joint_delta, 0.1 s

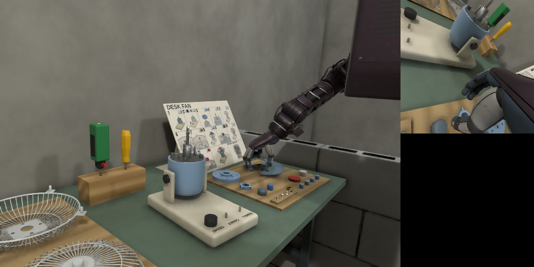R joints 61 56 -107 124 18 -43 58, 369 -105 100, -1 0 -100, 76 65 0, 36, tips 13 15 104, 20 63 105, 6 64 105, -9 34 55, -18 32 50. Torso joints 744. Base. Camera -21 635 363, 64 -74 -20, -75 -66 4

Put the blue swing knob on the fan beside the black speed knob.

R461572508472464570506501t500500500i500500500m500500500r500500500l501500499 B500500500
